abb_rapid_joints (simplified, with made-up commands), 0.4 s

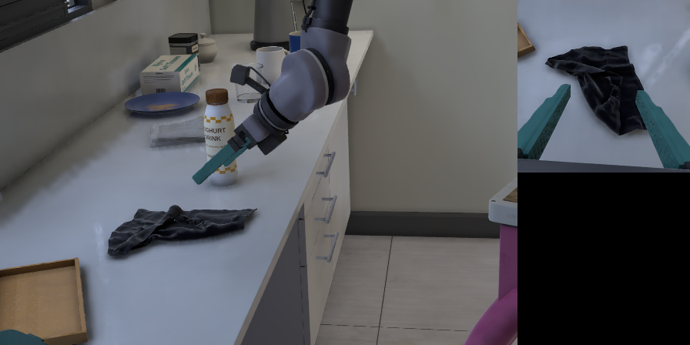R joints 0 49 28 123 43 -53 162, 823 115 946, 75 13 -65, 17 -99 0, 80. Camera -44 1128 1394, 57 -75 -33, -81 -59 -6
MoveAbsJ [0.4,48.6,28.0,123.2,42.9,-52.6,161.9], v10, fine, tool0;
g_MoveTo 79.8;

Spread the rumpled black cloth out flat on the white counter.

MoveAbsJ [1.0,56.5,29.0,114.1,45.4,-53.2,156.9], v200, fine, tool0;
g_MoveTo 39.8;
